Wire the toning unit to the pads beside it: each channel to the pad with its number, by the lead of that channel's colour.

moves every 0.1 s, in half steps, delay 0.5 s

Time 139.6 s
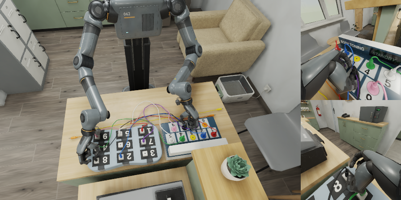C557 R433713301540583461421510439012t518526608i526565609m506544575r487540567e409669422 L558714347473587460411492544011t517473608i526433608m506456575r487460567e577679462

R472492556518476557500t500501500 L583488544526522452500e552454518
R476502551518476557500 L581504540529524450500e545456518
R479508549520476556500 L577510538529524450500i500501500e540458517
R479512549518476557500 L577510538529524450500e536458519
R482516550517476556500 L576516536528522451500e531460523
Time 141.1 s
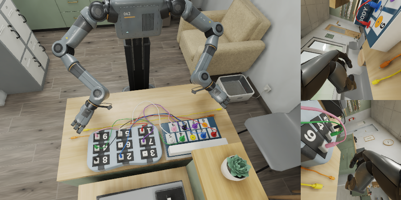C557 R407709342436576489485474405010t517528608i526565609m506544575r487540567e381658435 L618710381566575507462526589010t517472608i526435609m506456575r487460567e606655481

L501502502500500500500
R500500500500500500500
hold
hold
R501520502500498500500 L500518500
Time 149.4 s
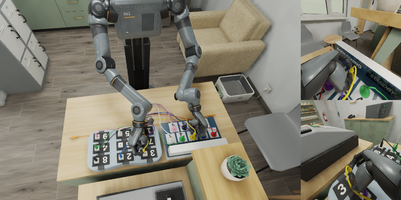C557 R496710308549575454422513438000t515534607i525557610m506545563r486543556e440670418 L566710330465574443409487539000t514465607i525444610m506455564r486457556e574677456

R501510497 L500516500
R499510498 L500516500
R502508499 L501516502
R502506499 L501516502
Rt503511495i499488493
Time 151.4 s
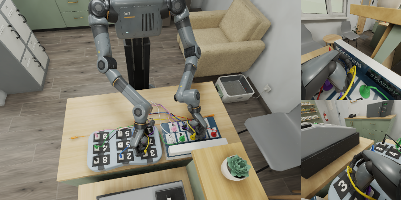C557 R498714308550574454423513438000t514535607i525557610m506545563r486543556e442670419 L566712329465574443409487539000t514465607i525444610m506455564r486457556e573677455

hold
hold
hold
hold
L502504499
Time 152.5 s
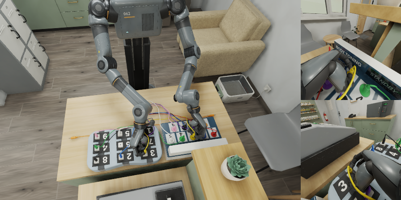C557 R498714308550574454423513438000t514535607i525557610m506545563r486543556e442670419 L565713329465575443409487539000t514465607i525444610m506455564r486457556e572678455

L502510496t506483491i499518487
L502510499t505487494i499514491m500500499
L500510500
Lt505485493i499516489
Lt506484492i499517488
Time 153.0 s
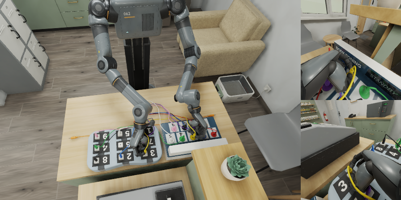C557 R498714308550574454423513438000t514535607i525556610m506545563r486543556e442670419 L566713329465574443409487539000t514465607i525444610m506455564r486457556e572678455

Lt506482491i499519487
Lt506481490i499519486
hold
L501508502
L503510501
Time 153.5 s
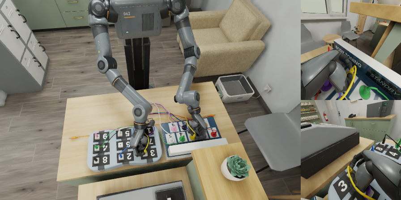C557 R498714308550574454423513438000t514535607i525556610m506545563r486543556e442670419 L566714328465574443409487539000t514465607i525444610m506455563r486457556e572678455

hold
hold
hold
hold
L500502500
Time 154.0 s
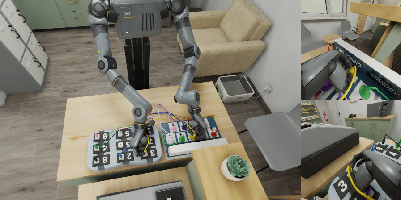C557 R498714308550574454423513438000t514535607i525557610m506545563r486543556e442670419 L566714328465574443409487539000t514465607i525444611m506455563r486457556e572678455

L500496500
L502492499e510496501
L503492501
L501496504t506485493i499516489
L500500507t505489495i499512492r500500499
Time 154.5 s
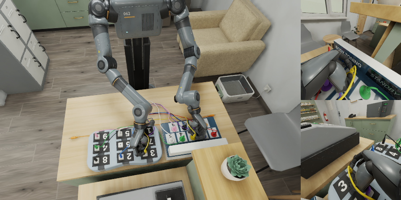C557 R498714308550574454423513438000t514535607i525557610m506545563r486543556e442670419 L566714328465574443409487539000t514465607i525444611m506455563r486457556e572678455

L500504507t504491496i499511493
L499510503
L500512500t504488495i499512492
L501510502t505487494i499514491
Lt505485493i499516490r500500501
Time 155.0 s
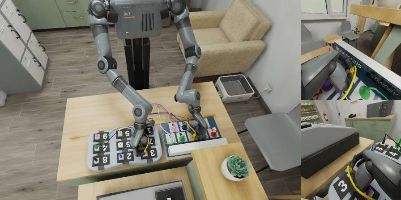C557 R498714308550574454423513438000t514535607i525556610m506545563r486543556e442670419 L566713329465574443409487539000t514465608i525444611m506455563r486457557e573677455

Lt505483492i499517488
Lt506481490i499519486
hold
hold
L501506502
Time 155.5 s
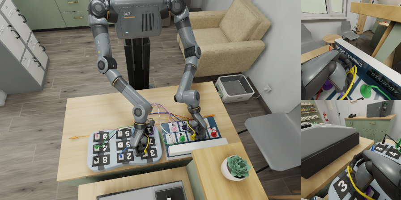C557 R498714308550574454423513438000t514535607i525556610m506545563r486543556e442670419 L566714329465574443409487539000t514466608i525444611m506455563r486457556e573678456

L501510502
hold
hold
L503502501
L503496501
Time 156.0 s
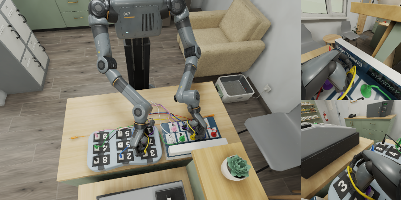C557 R498714308550574454423513438000t514535607i525556610m506545563r486543556e442670419 L566714330465574443409487539000t514465608i525444611m506455563r486457557e573678456

L501492502
L500492500
L498496497
L496498493
L496504493t506482491i499518487r500500499
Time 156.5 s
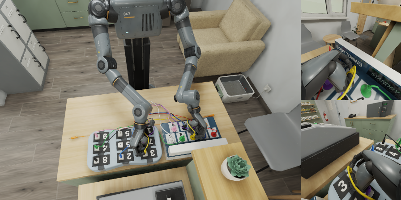C557 R498714308550574454423513438000t514535607i525556610m506545563r486543556e442670419 L566714330465574443409487539000t514465608i525444611m506455563r486457557e573678456

L498508497t505487494i499514491
L500510500t504490496i499511493
L500510500
hold
Lt504488495i499513492
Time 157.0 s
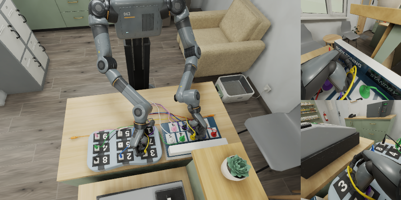C557 R498714308550574454423513438000t514535607i525556610m506545563r486543556e442670419 L565713329465574443409487539000t514465608i525444611m506455563r486457557e573678455

Lt505486493i499514490
Lt505484492i499516489
Lt505482491i498518487m500500501
L500508500t506480489i499520485
hold
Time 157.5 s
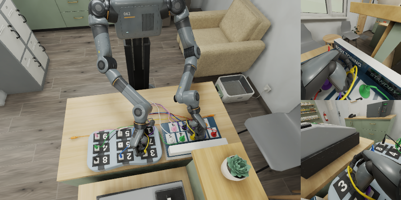C557 R498714308550574454423513438000t514535607i525556610m506545563r486543556e442670419 L565714329465574442409487539000t514466608i525444611m506455563r486457556e572678455

L500510500
hold
hold
R501506497t506520490i498480486 L500508500
R501510497t506520489i498480485 L500512500
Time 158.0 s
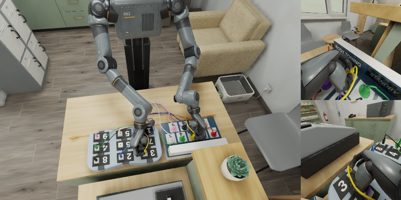C557 R498714308550574454423513438000t514535607i525556610m506545563r486543556e442670419 L565715329465574443409487539000t514465608i525444611m506455564r486457556e572678455

R501514497503500501500 L500514500503500498500
R501516497505502504500t507520489 L502516499508500495500
R501514497509502511500 L502514499515500490500
R501510497511500514500 L502514499523500485500
R499510498513500516500 L501510497526500481500
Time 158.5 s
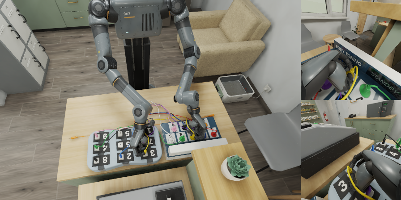C557 R498714308550574454423513437000t514535607i525556610m506545563r486543556e442670419 L565715329465574443409487539000t514465608i525444611m506455564r486457556e572678455

R497510499513500516500 L500508500522500483500
R497510499 L501506502515500490500
hold
R498508501503502501500
hold
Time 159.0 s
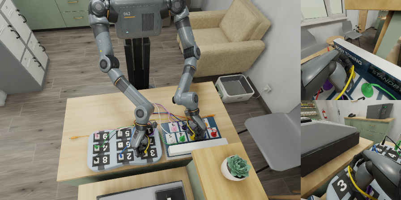C557 R498715307544580459422511438000t514535607i525556610m506545563r486543556e446667417 L566716329472584453408491538000t514465608i525444611m506455564r486457556e571676451

hold
hold
hold
hold
R498514501499500498500 L501514502498500501500
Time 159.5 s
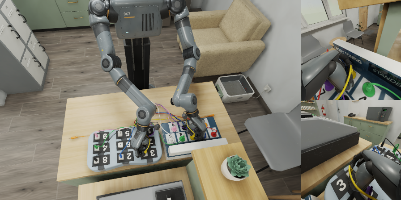C557 R498716307540584462421510439000t514535607i525557610m506545563r486543556e449665416 L566717329477589460407493537000t514465608i525444611m506455564r486457556e569673447

R498520501498500497500t507523486i498477482 L502520503493500504500t507476486i498523482
R497524499t507524486i498476481 L502524503i498524481
R497526499 L501528502t507475485
R497530499 L500532500
R498530501 L500530500e500500500
hold
R500520500 L501528502
R497520499 L500528500
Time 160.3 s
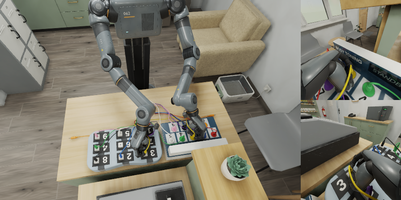C557 R498716307541582461422510438000t514535607i525557610m506545563r486543556e449665416 L566717329476586456408493537000t514465608i525444611m506455564r486457556e569674448

hold
hold
R498514497 L498518501
R498508497t507522488i498477483 L498510501t507477487i498523482
R501502497i498478483 L501504502t507478487
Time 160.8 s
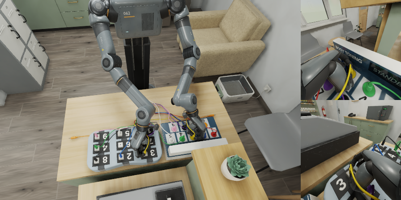C557 R498718308541582461422510439000t514535607i525557610m506545563r486543556e450665416 L566718329476586456408493537000t514465607i525444611m506455564r486457556e570674448

R501496497i498479484 L501498502t507478488i498522483
R499496498t507521489 Lt507479488
hold
L498498501500500500500t506482491i498519487m500500499
hold
Rt508520489i499480485 Lt506482490
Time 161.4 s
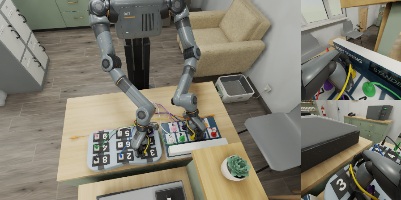C557 R498718308541583462422511439000t513535607i525556610m506545563r486543556e449665417 L566718329476587457408492537000t514465608i525444611m506455564r486457556e570674448

R500502500t507514492i499486489m500499503r500499502 L501504502t506487493i499513490m500501503r500501503
R500508500t505502498i500498495m500498507r500499505 L501510502t504498498i500501495m500500506r500501505
Rt504494501i501507498m500500507r500497507 Lt504506501i501493498m500501509r500503507
R500504500t504492501i501508499m500500506r500499506 L500506500t503507501i501492499m500499507r500501506
R502500499t503492501i501508500m500500506r500499505 L501500497t502508501i501492500m500500507r500501507
R500494500t502494500i501504500m500500504r500500504 L503494501t501504500i501494500m500500506r500500507
R491482508t501498500i500501500e471510500 L507484510t500501499r500500503
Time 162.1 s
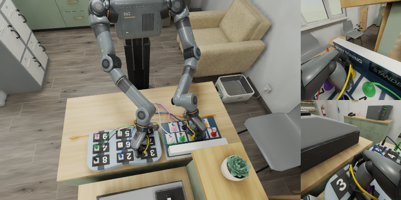C557 R498718307541583462422510439000t513535607i525556610m506544565r486543557e449665417 L566718329475587457408492537000t514465608i525444611m506456565r486458557e570674448

R480472518t500501500i500499501e453520504 L512476518
R473458525t499501500e446524509 L517468522r500500498
R470446527t499501500e447520511 L522460526t500499500m500500499
R465432530t499501500e446516509 L523448532i500501500m500500498
R456426531502498506500 L526438536502500499500r500501499
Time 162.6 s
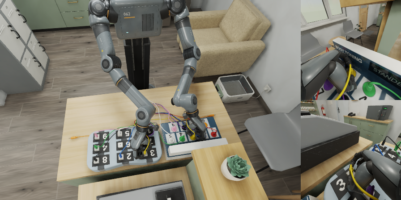C557 R498717307541583462421511439012t518526608i526566608m506544575r487541566e449665417 L566718330476587457407492537011t518473608i526434609m506456576r487460568e570674449

R431440530505492518500 L533436540506504491500
R409462528508486531500 L537446543513512480500i500501500e545478518
R392484525511480543500 L540466543521516470500i500501500
R383500521514478551500e421486506 L541484540524520463500r500499500
R382508520516476554500e422480508 L539498534525522462500i500501500
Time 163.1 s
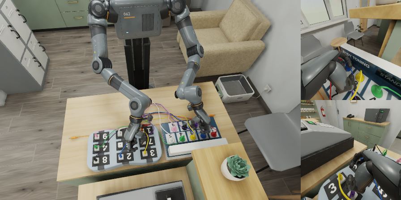C557 R489703314540583462422510439010t517528608i526565609m506544575r487541567e435671419 L571707336476587457407493537011t518472607i526433609m506456576r487460567e576674454

R384506520516476554500e424478511 L538504533525522462500
R385508522516476554500e426478515 L536506534524520460500
R388508523515476552500e428476521 L536506534524520460500
R390512522514478551500e430472524 L539510534526520459500
R392516520513478549500 L536516534524522460500
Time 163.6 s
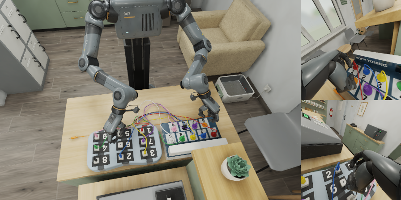C557 R461697322513596474433489426010t517528608i526565609m506544575r487541567e416671421 L582697349495596474414509550009t518472607i526435609m506456575r487460566e587669459

R396526520514478548500 L536522534524522460500
R402534518512480545500 L537528535524520460500
R409540518510482541500 L536536534525520462500
R412546519511482538500 L536544534525520462500
R422548515510484537500e471484521 L533550533522520464500
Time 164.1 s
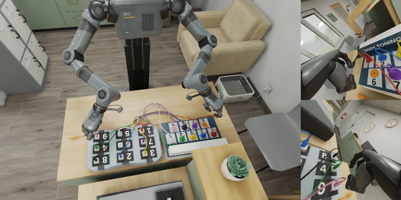C557 R428699328469594485462473412010t517528608i526565609m506544575r487541567e395664426 L594699359529595495432524569009t518472607i526435609m506456575r487459566e594663462

R429550513507486533500 L529552529520518468500
R449540509505490523500 L523542521515512476500e503498505
R468526506504494514500 L513528513509508485500
R483514504503496508500 L506516506505504492500
R492508503 L504508502
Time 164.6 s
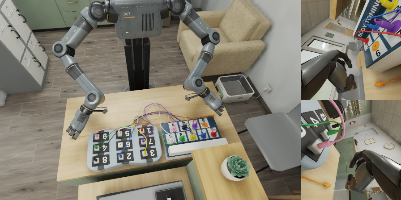C557 R401709333436576485491474404010t517528608i526565609m506544575r487541567e382659434 L605708368563578507458526587009t518472607i526435609m506456575r487459566e599660468

R497502502 L503502501502500499500
R498500501500500500500 L501502502
hold
hold
hold
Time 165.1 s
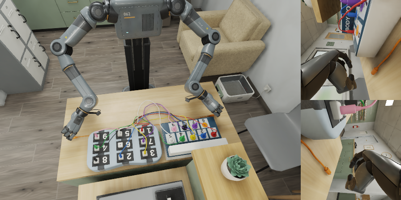C557 R390717335425565483502477403010t517528608i526565609m506544575r487541567e379657437 L610716373576565508470523593009t518472607i526435609m506456575r487459566e600660469

L498500501500510500500
L500498500501520497500
L504498502499532496500
L504500502502544496500
L504500502503554493500
L503500501503560493500
